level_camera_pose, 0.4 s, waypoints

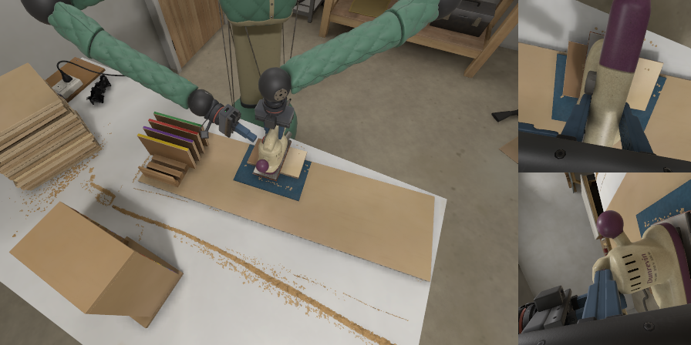R -43 696 527, 81 23 -54, -19 97 13, 0. L 29 709 552, 1 100 -1, 93 -1 -36, 34. Base. Camera 1669, -3 87 49, 100 3 0
R489674382581523446481597513000 L507677388501600499593499464034 B500500500

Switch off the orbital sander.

R487674383581523447481597513000 L505679389501600500593500464024
